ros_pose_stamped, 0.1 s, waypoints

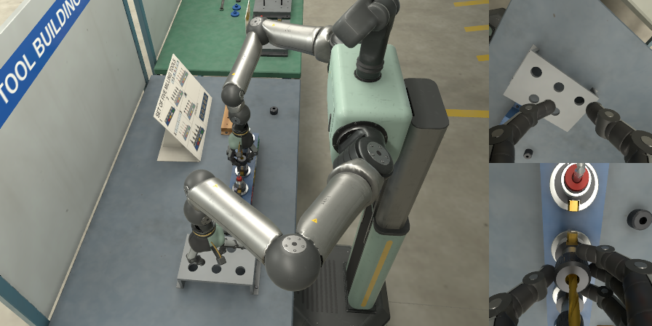R 420 -159 149, 1 1 -100, 100 9 1, 33, tips 0 -24 145, 23 15 145, 0 26 147, -23 16 145. L 452 351 316, 1 0 -100, 85 52 1, 32, tips 0 26 145, 23 -103 129, 0 -24 146, -23 -102 129. Base. Camera 259 891 1346, 9 -65 -75, -99 -9 -5
right_pose: {position: {x: 0.4196, y: -0.1593, z: 0.1490}, orientation: {x: 0.674, y: 0.738, z: 0.004, w: 0.000}}
right_gripper: {position: 0.0327}
right_thumb: {thumb_x: 0.0000, thumb_y: -0.0242, thumb_z: 0.1452}
right_index: {index_x: 0.0230, index_y: 0.0148, index_z: 0.1449}
right_middle: {middle_x: 0.0000, middle_y: 0.0262, middle_z: 0.1471}
right_ring: {ring_x: -0.0230, ring_y: 0.0157, ring_z: 0.1447}
left_pose: {position: {x: 0.4525, y: 0.3506, z: 0.3155}, orientation: {x: 0.489, y: 0.872, z: 0.001, w: 0.004}}
left_gripper: {position: 0.0318}
left_thumb: {thumb_x: 0.0000, thumb_y: 0.0259, thumb_z: 0.1450}
left_index: {index_x: 0.0230, index_y: -0.1029, index_z: 0.1287}
left_middle: {middle_x: 0.0000, middle_y: -0.0236, middle_z: 0.1464}
left_ring: {ring_x: -0.0230, ring_y: -0.1022, ring_z: 0.1294}
base: {forward: 0.0000, left: 0.0000, turn_left: 0.000}

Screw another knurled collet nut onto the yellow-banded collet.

right_pose: {position: {x: 0.4197, y: -0.1605, z: 0.1475}, orientation: {x: 0.577, y: 0.816, z: 0.004, w: -0.001}}
right_gripper: {position: 0.0356}
right_thumb: {thumb_x: 0.0000, thumb_y: -0.0262, thumb_z: 0.1454}
right_index: {index_x: 0.0230, index_y: 0.0163, index_z: 0.1449}
right_middle: {middle_x: 0.0000, middle_y: 0.0268, middle_z: 0.1476}
right_ring: {ring_x: -0.0230, ring_y: 0.0167, ring_z: 0.1447}
left_pose: {position: {x: 0.4526, y: 0.3510, z: 0.3149}, orientation: {x: 0.489, y: 0.872, z: -0.001, w: 0.006}}
left_gripper: {position: 0.0330}
left_thumb: {thumb_x: 0.0000, thumb_y: 0.0258, thumb_z: 0.1450}
left_index: {index_x: 0.0230, index_y: -0.1033, index_z: 0.1282}
left_middle: {middle_x: 0.0000, middle_y: -0.0237, middle_z: 0.1464}
left_ring: {ring_x: -0.0230, ring_y: -0.1019, ring_z: 0.1296}
base: {forward: -0.0001, left: 0.0003, turn_left: 0.001}
